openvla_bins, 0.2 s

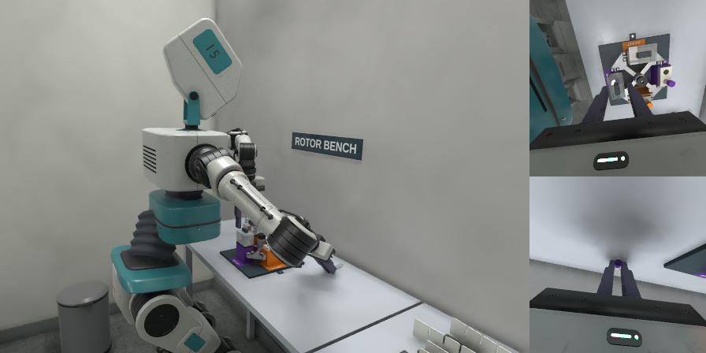R 226 319 1169, 49 62 61, -69 -15 71, 15. L -70 168 1209, -3 98 18, 85 -7 52, 45. Base. Camera 1232, 3 -98 -18

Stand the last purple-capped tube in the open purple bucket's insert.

128 125 127 128 128 128 23 129 114 148 128 136 129 90 128 128 128
